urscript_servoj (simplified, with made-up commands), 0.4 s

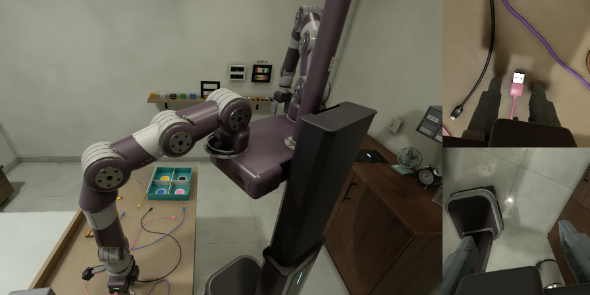R joints 38 25 25 105 0 25 -38, 343 -408 356, 0 0 -100, 0 -100 0, 94. L joints 85 100 -7 86 59 1 94, 91 543 25, 1 1 -100, -85 53 0, 34. Torso joints 968. Base. Camera -366 533 815, 67 -52 -53, -59 -81 4
right: servoj([0.6612, 0.4355, 0.4420, 1.8254, -0.0001, 0.4397, -0.6612])
right: rq_move(0)
left: servoj([1.4904, 1.7496, -0.1208, 1.4949, 1.0241, 0.0110, 1.6351])
left: rq_move(163)
set_torso([0.968])
set_base([0.000, 0.000, 0.0000])

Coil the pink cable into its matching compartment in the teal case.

right: servoj([0.6607, 0.4579, 0.4344, 1.8294, -0.0006, 0.4210, -0.6603])
left: servoj([1.4945, 1.7607, -0.0113, 1.3529, 0.7799, 0.0227, 1.8749])
set_torso([0.976])
set_base([0.000, 0.000, 0.0001])
